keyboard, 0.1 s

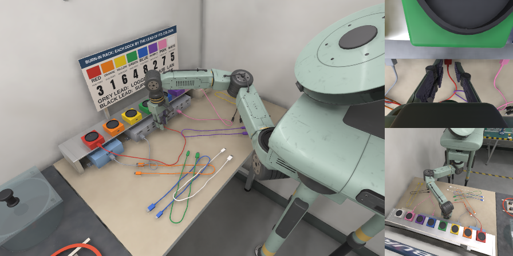R -151 691 799, 5 100 7, 62 -8 78, 26. Base. Camera 1582, 0 67 74, 100 1 0

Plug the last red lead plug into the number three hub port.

> z2
